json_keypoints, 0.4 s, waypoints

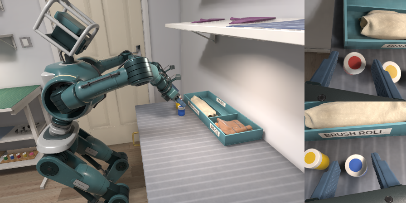R 551 -18 73, 62 17 -77, 24 -97 -2, 53. L 573 147 73, 64 -11 -76, -16 -99 1, 56. Base. Camera 302 -959 498, 9 92 -39, 99 -13 -7
{"right": {"points": [476.2, -38.5, 165.3, 541.8, 17.2, 74.0, 559.5, -53.3, 72.7]}, "left": {"points": [496.4, 160.7, 164.8, 566.6, 110.1, 73.5, 579.0, 184.6, 72.9]}, "base": [0.0, 0.0, 0.000]}

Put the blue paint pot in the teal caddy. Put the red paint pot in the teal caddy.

{"right": {"points": [478.0, -37.4, 136.3, 543.5, 18.4, 45.0, 561.3, -52.1, 43.7]}, "left": {"points": [498.5, 159.1, 135.2, 568.8, 108.5, 43.9, 581.2, 183.0, 43.4]}, "base": [0.0, -0.3, 0.000]}
